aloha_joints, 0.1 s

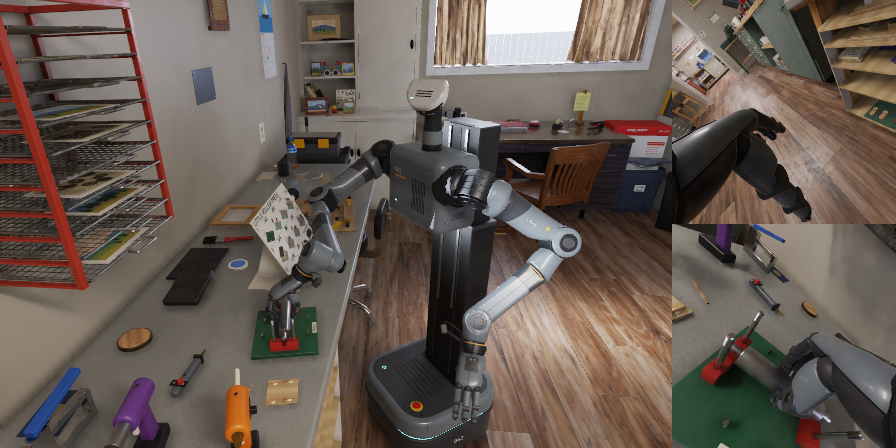R joints 63 16 -76 80 28 -86 100, 616 69 808, 0 1 -100, 94 -34 0, 26, tips 17 26 124, 25 68 125, 6 68 124, -14 67 121. L joints -53 37 -9 116 -21 -43 84, 240 435 633, 0 -1 -100, -71 -70 1, 96, tips 17 13 122, 29 -106 123, 6 -107 125, -18 -107 121. Torso joints 604. Base. Camera 902 1078 1568, -38 -83 -41, -90 43 -4
[-0.918, 0.640, -0.162, 2.025, -0.366, -0.744, 1.462, 1.00, 0.017, 0.013, 0.122, 0.029, -0.106, 0.123, 0.006, -0.107, 0.125, -0.018, -0.107, 0.121, 1.106, 0.284, -1.329, 1.390, 0.492, -1.493, 1.738, 0.27, 0.017, 0.026, 0.124, 0.025, 0.068, 0.125, 0.006, 0.068, 0.124, -0.014, 0.067, 0.121, 0.604, 0.000, 0.000, 0.000]

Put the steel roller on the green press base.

[-0.920, 0.639, -0.161, 2.025, -0.368, -0.740, 1.463, 1.00, 0.017, 0.013, 0.122, 0.029, -0.106, 0.123, 0.006, -0.107, 0.125, -0.018, -0.107, 0.121, 1.102, 0.282, -1.330, 1.390, 0.486, -1.492, 1.741, 0.11, 0.020, 0.058, 0.112, 0.024, 0.050, 0.119, 0.006, 0.059, 0.121, -0.014, 0.062, 0.119, 0.604, 0.000, 0.000, 0.000]
